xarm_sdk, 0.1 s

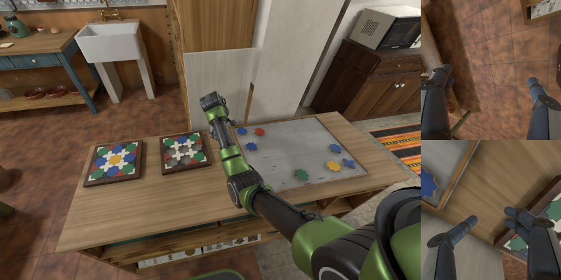R 721 -191 865, -1 1 -100, -68 74 1, 46, tips 0 -32 145, 12 31 147, -12 31 147. L 166 492 650, 13 42 -90, -27 -85 -44, 126, tips 0 75 145, 12 -74 147, -12 -74 146. Base. Head -12 47. Camera 111 -16 1499, 66 -14 -73, -21 -98 0
right.set_servo_cartesian([721.5, -191.1, 864.8, 179.2, 0.2, -137.4])
right.set_gripper_position(311)
right.move_thumb(0.0, -32.3, 145.2)
right.move_index(11.5, 31.0, 146.8)
right.move_middle(-11.5, 31.0, 146.7)
left.set_servo_cartesian([165.8, 491.7, 650.1, -153.8, 0.0, -17.7])
left.set_gripper_position(850)
left.move_thumb(0.0, 75.0, 145.1)
left.move_index(11.5, -74.1, 146.8)
left.move_middle(-11.5, -73.8, 146.5)
base.move(0.0, 0.0, 0.0)
head.move(-12.0, 47.1)

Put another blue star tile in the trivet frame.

right.set_servo_cartesian([691.2, -284.6, 865.0, 179.5, -0.3, -142.4])
right.move_thumb(0.0, -32.5, 145.2)
right.move_index(11.5, 31.0, 147.1)
right.move_middle(-11.5, 31.1, 146.6)
left.move_thumb(0.0, 75.2, 145.0)
left.move_index(11.5, -73.9, 146.1)
left.move_middle(-11.5, -73.9, 146.2)
base.move(0.0, 0.1, 0.0)
